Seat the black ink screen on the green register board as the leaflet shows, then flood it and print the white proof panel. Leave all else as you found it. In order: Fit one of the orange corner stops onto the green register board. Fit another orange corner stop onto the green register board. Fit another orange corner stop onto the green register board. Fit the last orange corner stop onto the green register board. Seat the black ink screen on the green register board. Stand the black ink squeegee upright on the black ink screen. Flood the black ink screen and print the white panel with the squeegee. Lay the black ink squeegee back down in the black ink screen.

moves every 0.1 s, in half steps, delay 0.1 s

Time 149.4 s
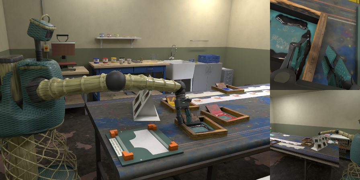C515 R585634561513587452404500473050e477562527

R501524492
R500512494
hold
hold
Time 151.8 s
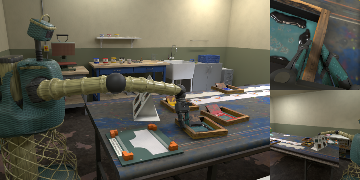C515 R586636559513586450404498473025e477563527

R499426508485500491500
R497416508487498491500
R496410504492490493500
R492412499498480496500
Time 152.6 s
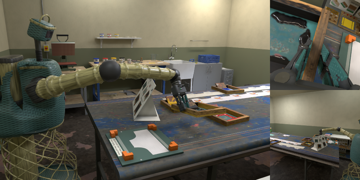C515 R582607558528580447413498452025e470546520

R469480486502470498500
R471494486502472498500e467500430
R477506490502470498500e472512436
R486512495502472498500e478512448
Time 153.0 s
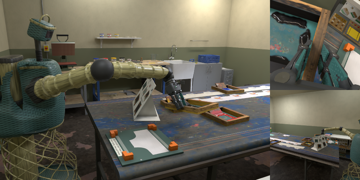C515 R575605555541580456429498430025e461543502

R492508499502484498500
hold
R498494504504500496500
hold
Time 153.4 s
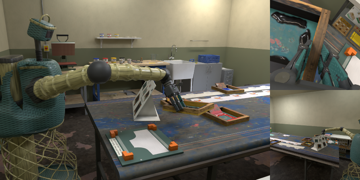C515 R574606555544580459434498425025e460544499

R498494500506500496500
hold
B500500499
R498494502502500496500 B500500490
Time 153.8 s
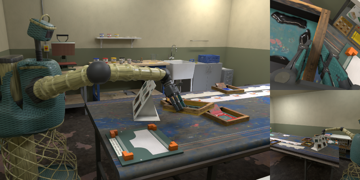C515 R574606554545580460434499425025e460544498

R498494502 B500500473
R496494496 B500500455
R497496492 B500500444
R496496496 B500500441
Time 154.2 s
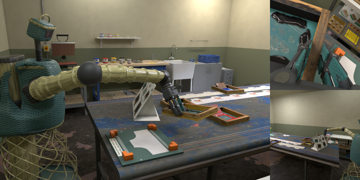C515 R566606524540580455426499433025e445544482

B500500445
B500500456
B500500474
R501494508
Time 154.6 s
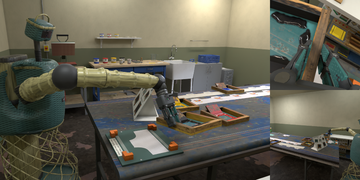C515 R553606494534580451418500443025e430544469

R503494510
R501494508
hold
hold
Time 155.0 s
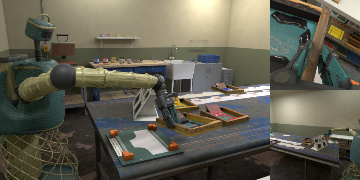C515 R553606493534580450418499443025e428544467

hold
hold
hold
hold
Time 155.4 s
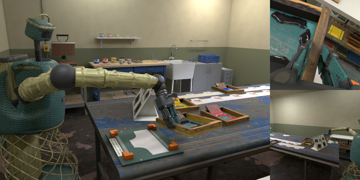C515 R553606494534580450418499443025e428544467

R489498481502486496500
R481500463502470496500
R473502454502464496500
R473504460502466496500
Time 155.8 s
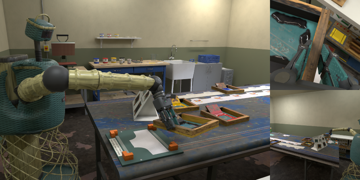C515 R550607488541580456427499431025e422546462

R474504470502468496500
R472502474502468498500
R469504478504466498500
R469508482504466498500
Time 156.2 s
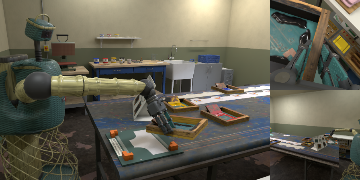C515 R545609482551579468448499415025e409550450

R469506488504466496500
R468506494504468496500
R466508498502468498500
R468510502502468500500
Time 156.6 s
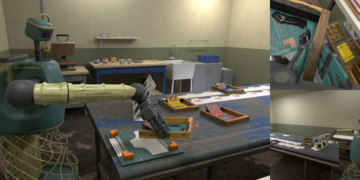C515 R538611479559579483473500404025e396556441

R467512508504466500500
R467512514504466498500
R469512518504468498500
R470514522504466500500
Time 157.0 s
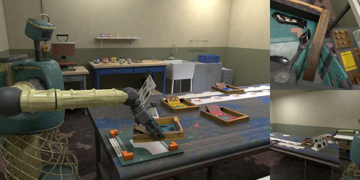C515 R531615480562579498499499400025e386562435

R472516528504466500500
R472518530504468500500
R476516532504470502500
R482514531504474502500
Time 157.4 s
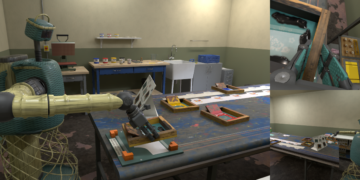C515 R526619486560579514525498403025e381566432

R488510523506482502500
R491504515504490502500
hold
R498496506504500502500
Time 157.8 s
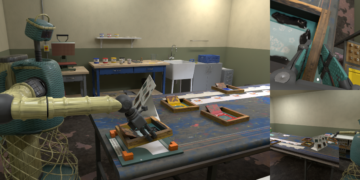C515 R523622490558579521537498407025e380568431

R498496504506500504500
hold
hold
hold
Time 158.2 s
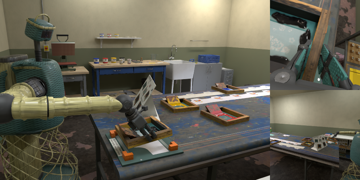C515 R523622490557579522537500407025e380568432

R498496502504500502500
R500500504501500510500e514498505
R502510506497498520500
R503518510496498522500
R502520506
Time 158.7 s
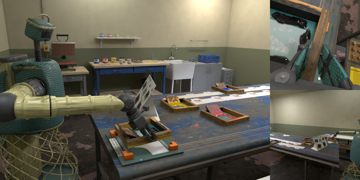C515 R524624491549585520538500408025e386565434

R498518502
R496514500
R498512502
R498512504
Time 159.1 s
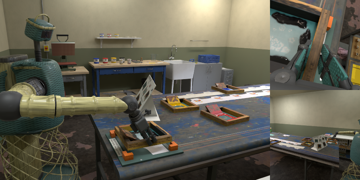C515 R524628491547586520538500407025e386566434

R498510504
R498510502
R498512502
R498512504504500502500
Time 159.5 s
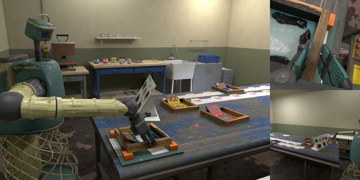C515 R524632491547586520538501407025e387567434

R498510502506500504500
R498510502508500505500
R498510502510500503500
R498508502508500503500
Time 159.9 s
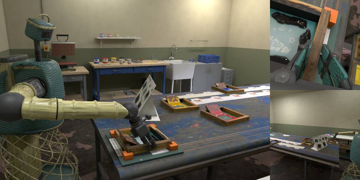C515 R524635491546586521538503407025e387567434

R498502502506500502500
R498498502
hold
hold
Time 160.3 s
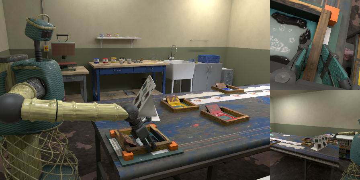C515 R524637491545586523538505408025e387568434

hold
R500498502500500500521
hold
hold
R498500502
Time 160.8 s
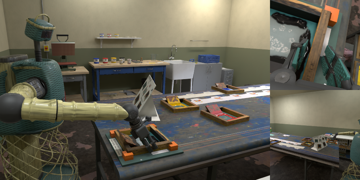C515 R524636491546586523538505408046e387568434

R498494502
R494472500
R488444497
R480418493
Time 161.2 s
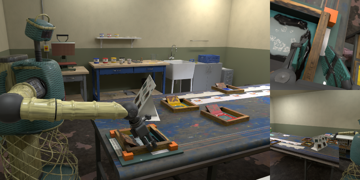C515 R523631491546586524538505408046e385567434

R474404494498498500484
R475410518492486497500
R479424545484474495500
R480436555480468495500
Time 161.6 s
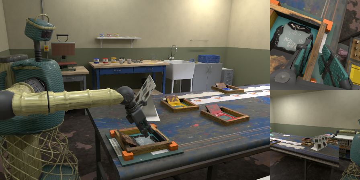C515 R518614492546586523544501410030e381565432

R476442550480468493500e502490502
R471450540482468493500e496494500
R468458534482466493500
R466464530482466493500
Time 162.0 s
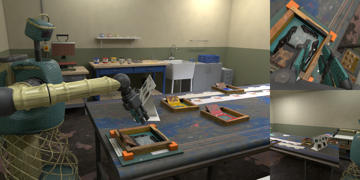C515 R512602502545587522564486424030e381562433

R462470523482468495500
R461478517482468495500
R461486513482468493500
R459494509482468493500
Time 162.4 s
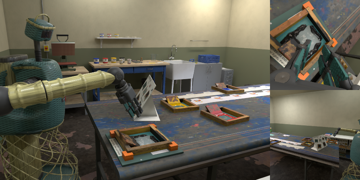C515 R503597507545587521580471448030e376562431

R458498505482466495500
R458506501482466495500
R460514497482468495500
R462520493480468495500
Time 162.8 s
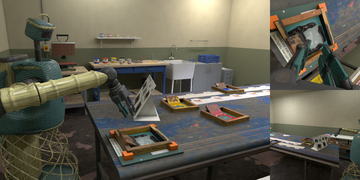C515 R495597507544587520588462471030e372564430

R464526492480466495500
R466536492482466495500
R469542488482468495500
R473548486482468495500
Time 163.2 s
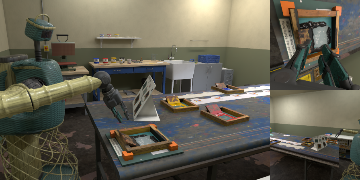C515 R488604505544588519590456499030e365570427

R477554486482468495500
R483558489484470495500
R489552489486474495500
R493540491490482497500
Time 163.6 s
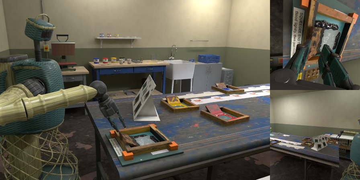C515 R483616502544588518585453525030e359576426

R496524496494490498500
R498510500
hold
hold
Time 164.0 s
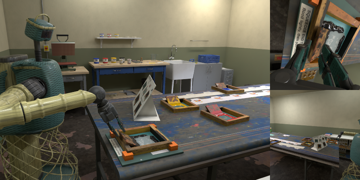C515 R482621501544588518582453532030e357579425

hold
R510510505497500508503
R519522509495500516500
R523530512493500518500
R521528509493500516500
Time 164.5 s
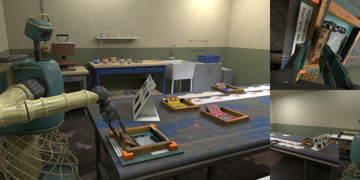C515 R485624502537592516585460533033e365573427

R516526507495500510500
R512524507
R506518504
R502510502
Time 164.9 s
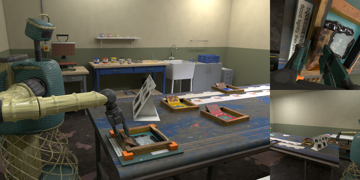C515 R488629503531594513588466534033e370571428

hold
hold
R500498502500500500467
hold
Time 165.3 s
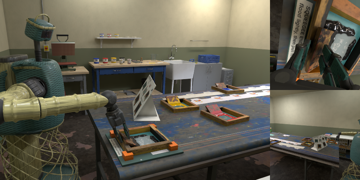C515 R489631503532594513587466534033e371571429

hold
hold
R498500500
R500488502
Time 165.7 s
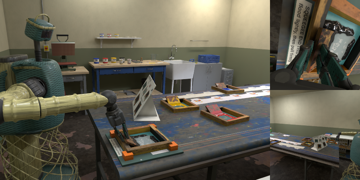C515 R489630503532594513587465534019e371571428

R504474502
R508466505
R512464507498500504500
R518462507498500506500e527480510
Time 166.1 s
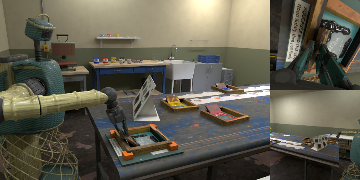C515 R490626504532594513587465534015e371569429

R523462510497500508500e537474515
R519470511495500514500e545466519
R511478513493500518500e550464524
R505486512490500523500e554466526
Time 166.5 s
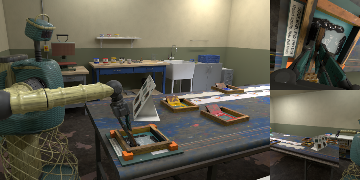C515 R494618505526596511589471535012e379564432

R501492510488500527500e558462530
R499494508488500529500
R499494508488500527500
R500496506493500518500
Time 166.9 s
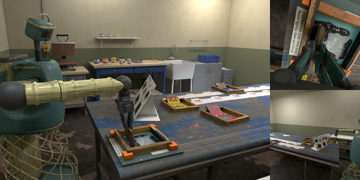C515 R494616507505600503593495537012e393554440

hold
hold
hold
hold
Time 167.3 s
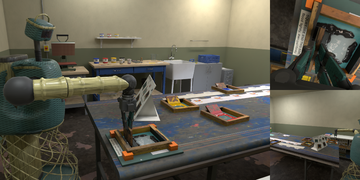C515 R494616508500600501593500537012e395553441

R498506502
R498512500
R498512500
R500510500500500500510
